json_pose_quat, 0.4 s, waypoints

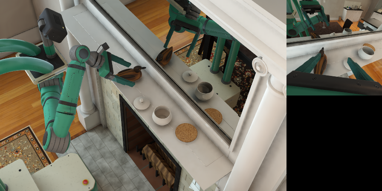R 343 -317 108, 70 -32 -63, -42 -91 -1, 114. Camera -267 -1313 1421, 35 51 -78, 82 -57 0
{"arm": {"position": [0.343, -0.317, 0.108], "rotation": [0.090, 0.882, -0.198, 0.419], "gripper": 0.114}}

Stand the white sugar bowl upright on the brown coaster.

{"arm": {"position": [0.340, -0.479, 0.092], "rotation": [0.149, 0.846, -0.308, 0.408]}}
